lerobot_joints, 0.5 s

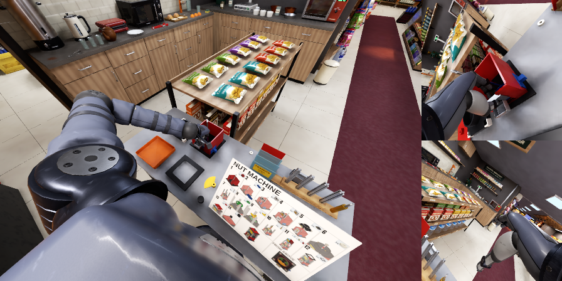R joints -2 54 41 126 85 -67 -8, 459 -370 476, 52 24 -82, 74 35 57, 96, tips 15 -12 123, 21 106 124, 4 106 125, -13 107 122, -28 104 102. L joints 60 70 -99 110 19 -51 69, 480 373 108, 1 23 -97, -100 3 0, 7, tips 15 -35 124, 23 -57 124, 6 -57 125, -10 -43 56, -22 -42 51. Torso joints 792. Base. Head 36 52. Camera 111 44 736, 50 36 -79, 58 -81 0
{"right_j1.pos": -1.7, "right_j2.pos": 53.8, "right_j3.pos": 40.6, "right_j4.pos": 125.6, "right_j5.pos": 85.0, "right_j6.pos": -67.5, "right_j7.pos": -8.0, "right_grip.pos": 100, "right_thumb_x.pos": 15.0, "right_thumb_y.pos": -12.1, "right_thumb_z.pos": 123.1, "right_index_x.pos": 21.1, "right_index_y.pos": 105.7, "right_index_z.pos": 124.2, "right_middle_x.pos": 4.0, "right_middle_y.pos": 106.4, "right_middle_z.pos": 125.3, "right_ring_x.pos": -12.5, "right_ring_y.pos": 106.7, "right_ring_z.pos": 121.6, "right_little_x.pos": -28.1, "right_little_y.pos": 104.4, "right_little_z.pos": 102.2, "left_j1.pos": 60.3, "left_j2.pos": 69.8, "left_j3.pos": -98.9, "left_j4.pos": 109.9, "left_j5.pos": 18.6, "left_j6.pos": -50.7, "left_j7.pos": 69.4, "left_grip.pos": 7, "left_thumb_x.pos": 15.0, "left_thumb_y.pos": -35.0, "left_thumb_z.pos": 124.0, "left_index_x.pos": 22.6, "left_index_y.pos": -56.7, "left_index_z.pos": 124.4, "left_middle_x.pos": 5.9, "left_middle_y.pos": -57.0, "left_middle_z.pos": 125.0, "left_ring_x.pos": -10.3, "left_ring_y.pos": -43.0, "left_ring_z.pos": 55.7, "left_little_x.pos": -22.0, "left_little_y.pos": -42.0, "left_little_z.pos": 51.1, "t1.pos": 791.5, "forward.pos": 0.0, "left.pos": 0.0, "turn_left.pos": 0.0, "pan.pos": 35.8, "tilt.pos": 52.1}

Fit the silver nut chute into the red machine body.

{"right_j1.pos": -1.7, "right_j2.pos": 53.8, "right_j3.pos": 40.6, "right_j4.pos": 125.7, "right_j5.pos": 85.0, "right_j6.pos": -67.5, "right_j7.pos": -8.0, "right_grip.pos": 100, "right_thumb_x.pos": 14.9, "right_thumb_y.pos": -12.0, "right_thumb_z.pos": 123.1, "right_index_x.pos": 21.1, "right_index_y.pos": 105.6, "right_index_z.pos": 124.3, "right_middle_x.pos": 3.9, "right_middle_y.pos": 106.3, "right_middle_z.pos": 125.3, "right_ring_x.pos": -12.6, "right_ring_y.pos": 106.7, "right_ring_z.pos": 121.6, "right_little_x.pos": -28.2, "right_little_y.pos": 104.3, "right_little_z.pos": 102.2, "left_j1.pos": 56.5, "left_j2.pos": 65.3, "left_j3.pos": -101.4, "left_j4.pos": 103.0, "left_j5.pos": 12.0, "left_j6.pos": -47.1, "left_j7.pos": 75.7, "left_grip.pos": 0, "left_thumb_x.pos": 17.9, "left_thumb_y.pos": -55.4, "left_thumb_z.pos": 116.6, "left_index_x.pos": 21.4, "left_index_y.pos": -46.1, "left_index_z.pos": 120.4, "left_middle_x.pos": 5.4, "left_middle_y.pos": -47.3, "left_middle_z.pos": 120.3, "left_ring_x.pos": -10.5, "left_ring_y.pos": -43.4, "left_ring_z.pos": 55.4, "left_little_x.pos": -21.4, "left_little_y.pos": -41.1, "left_little_z.pos": 50.8, "t1.pos": 791.8, "forward.pos": 0.0, "left.pos": 0.0, "turn_left.pos": 0.0, "pan.pos": 35.7, "tilt.pos": 52.1}
